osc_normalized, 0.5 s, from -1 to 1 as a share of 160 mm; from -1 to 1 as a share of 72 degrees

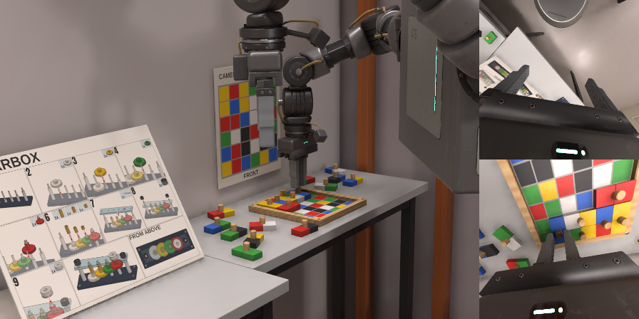R 280 -663 49, 0 0 -100, 64 77 0, 20. L 383 63 330, 0 0 -100, 0 100 0, 110. Base. Camera 414 1119 539, 1 -97 -23, -100 0 -3

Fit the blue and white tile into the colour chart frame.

[-0.243, -0.484, 0.066, -0.022, -0.028, -0.057, 0.50, 0.000, 0.000, 0.000, 0.000, 0.000, 0.000, -1.00, 0.000, 0.000, 0.000]
